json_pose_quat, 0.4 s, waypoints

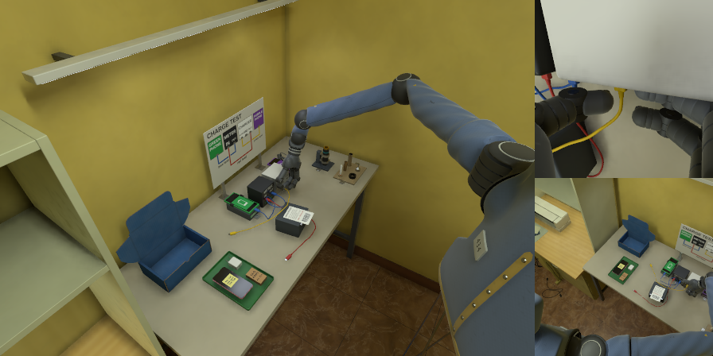R 713 -679 44, 19 39 -90, -44 -79 -43, 19, tips 0 -22 159, 15 19 160, -15 20 160. Base. Camera 502 498 1047, 19 -76 -62, -98 -21 -4
{"arm": {"position": [0.713, -0.679, 0.044], "rotation": [0.215, -0.944, 0.244, -0.044], "gripper": 0.019, "thumb": [0.000, -0.022, 0.159], "index": [0.015, 0.019, 0.160], "middle": [-0.015, 0.020, 0.160]}, "base": [0.000, 0.000, 0.000]}

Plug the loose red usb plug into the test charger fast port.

{"arm": {"position": [0.711, -0.675, 0.062], "rotation": [0.174, -0.949, 0.259, -0.038], "gripper": 0.029, "thumb": [0.000, -0.028, 0.159], "index": [0.015, 0.027, 0.160], "middle": [-0.015, 0.027, 0.160]}}
